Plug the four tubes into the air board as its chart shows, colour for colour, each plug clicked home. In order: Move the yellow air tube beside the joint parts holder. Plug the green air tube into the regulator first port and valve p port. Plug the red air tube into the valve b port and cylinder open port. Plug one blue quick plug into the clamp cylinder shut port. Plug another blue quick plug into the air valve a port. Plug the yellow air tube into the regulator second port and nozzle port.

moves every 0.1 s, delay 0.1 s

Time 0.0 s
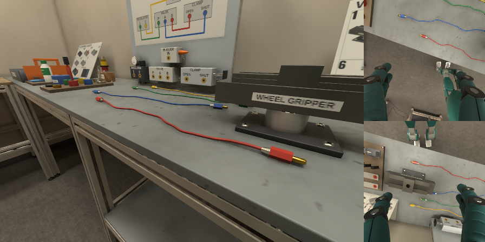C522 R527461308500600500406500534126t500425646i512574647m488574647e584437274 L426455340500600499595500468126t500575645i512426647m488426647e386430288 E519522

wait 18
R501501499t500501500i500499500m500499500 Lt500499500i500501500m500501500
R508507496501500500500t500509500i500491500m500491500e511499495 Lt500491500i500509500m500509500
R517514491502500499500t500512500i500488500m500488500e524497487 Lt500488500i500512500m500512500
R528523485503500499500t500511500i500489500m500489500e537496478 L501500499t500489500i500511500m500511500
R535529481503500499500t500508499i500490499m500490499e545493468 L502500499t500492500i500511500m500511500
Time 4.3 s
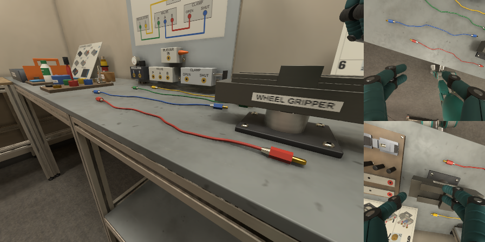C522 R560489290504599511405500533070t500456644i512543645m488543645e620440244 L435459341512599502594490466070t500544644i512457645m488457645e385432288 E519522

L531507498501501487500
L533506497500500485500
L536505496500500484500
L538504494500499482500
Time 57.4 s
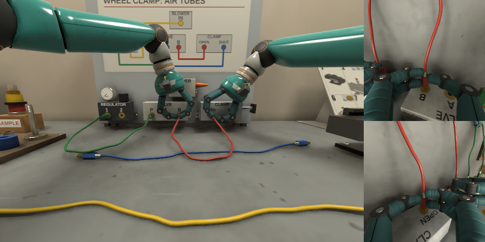C511 R525520364441580512419442493005t500487630i512508630m488510631e596481293 L497521364527595515404527506005t500513630i512492630m488490631e430474301 E500512

R500500506 L500500507
R500500506 L500500507
R500500507 L500500507
R500500509 L500500508
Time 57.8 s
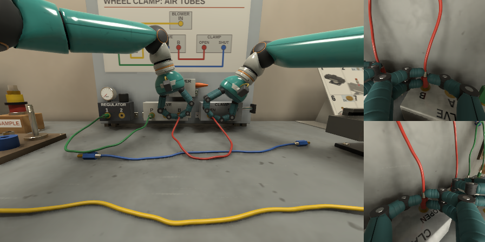C511 R525520365441580511419442493005t500487630i512508630m488510631e595481294 L497521365527595515404527506005t500513630i512492630m488490631e431474302 E500512

R500500509 L500500509
R500500510501501500500 L500500511
R500500511 L500500511
R500500509 L500500509
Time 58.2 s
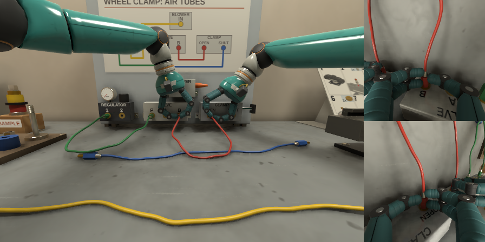C511 R525520367441580512419442493005t500487630i512508630m488510631e593481295 L497521367527595515404527506005t500514630i512492630m488490631e433474302 E500512

hold
hold
R501500504 L500500504
R501500501 L500500500
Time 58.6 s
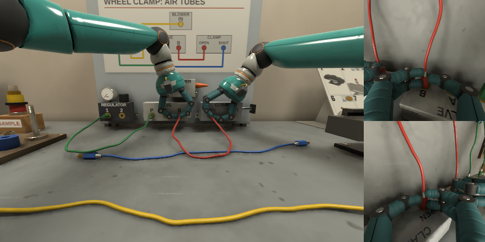C511 R525520367441580512419442493005t500487630i512508630m488510631e593481295 L497521367527595515404527506005t500514630i512492630m488490631e433474302 E500512

R500500499 L500500499
R500500498 L500500498
L500500498
hold
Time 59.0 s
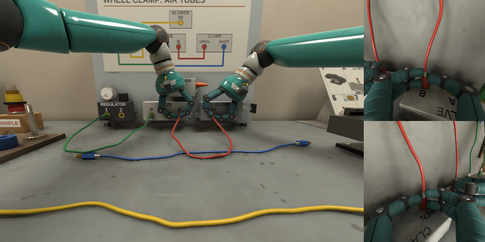C512 R525520366441580513419442493005t500487630i512508630m488510631e594481293 L497521366527595516404527506005t500513630i512492630m488490631e431474301 E500512

hold
Rt500515490i500490494m500487493 Lt500485490i500510494m500513493
R501499499t500505494i500499497m500497496 L500499498t500494494i500500497m500503496
Rt500494500i500510500m500508499 Lt500506500i500490500m500492499
Rt500490499i500514500m500512499 Lt500510499i500486500m500488499
R501498499t500489500i500514501m500513500 L500498499t500511500i500486501m500487500
R502497498t500493501i500507501m500507501 L499497499t500507500i500492501m500492501
